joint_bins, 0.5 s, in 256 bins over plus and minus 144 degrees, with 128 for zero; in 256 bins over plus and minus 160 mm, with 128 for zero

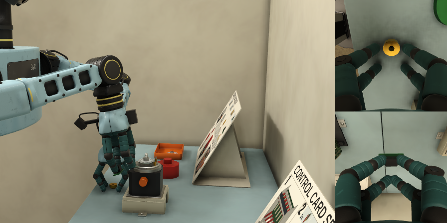R joints 82 62 -73 118 -99 93 141, 464 -239 201, 20 0 -98, -4 100 -1, 12, tips 19 -13 130, 19 15 130, -19 5 130, -19 -5 130. L joints 72 42 -99 122 -113 79 89, 342 106 16, 0 0 -100, 100 9 0, 32, tips 19 24 131, 19 -24 131, -19 -24 131, -19 24 131. Torso joints 750. Base. Camera 693 -1187 513, -13 97 -19, 99 14 1

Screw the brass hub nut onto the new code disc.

128 128 128 128 128 128 128 0 128 128 128 128 128 128 128 128 128 128 128 128 128 128 128 128 128 128 128 13 128 123 127 128 135 128 128 134 128 128 122 128 128 128 128 128
